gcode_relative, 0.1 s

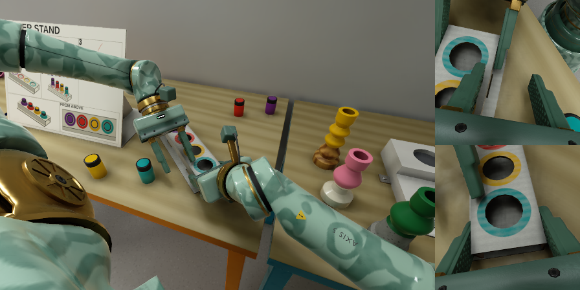R 397 323 20, 14 78 -61, 99 -16 2, 68. L 351 368 51, -9 -72 -69, -99 15 -3, 51. Base. Head 49 41. Camera 200 63 392, 50 56 -66, 75 -66 0

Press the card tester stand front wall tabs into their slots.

T1 G91 G1 X0.2 Y0.2 Z-0.8 A0.1 B0.4 C0.0 S60.2
T2 G91 G1 X-0.2 Y-0.3 Z-1.0 A0.0 B0.0 C0.0 S51.2
